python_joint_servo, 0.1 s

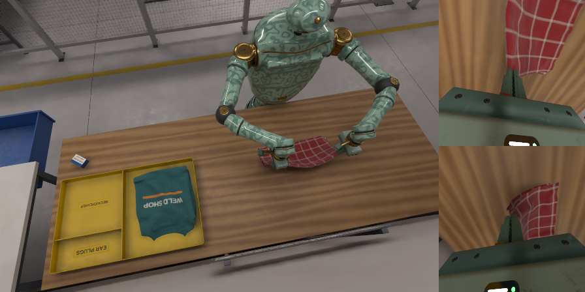R joints 87 32 -78 84 117 -114 -2, 562 -178 121, 1 1 -100, -100 1 -1, 2. L joints 90 31 -82 84 118 -111 -2, 559 163 119, 0 -1 -100, -100 0 0, 2. Torso joints 289. Base. Camera 882 -489 1137, -42 5 -91, 18 98 -3
right.servo_j([1.521, 0.558, -1.363, 1.461, 2.038, -1.995, -0.028])
right.gripper.move(0.002)
left.servo_j([1.565, 0.537, -1.438, 1.462, 2.053, -1.932, -0.035])
left.gripper.move(0.002)
torso.move(0.289)
base.move(0.000, 0.000, 0.000)

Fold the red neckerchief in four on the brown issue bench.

right.servo_j([1.575, 0.611, -1.383, 1.580, 2.124, -2.036, 0.067])
right.gripper.move(0.006)
left.servo_j([1.622, 0.584, -1.458, 1.571, 2.130, -1.976, 0.055])
left.gripper.move(0.005)
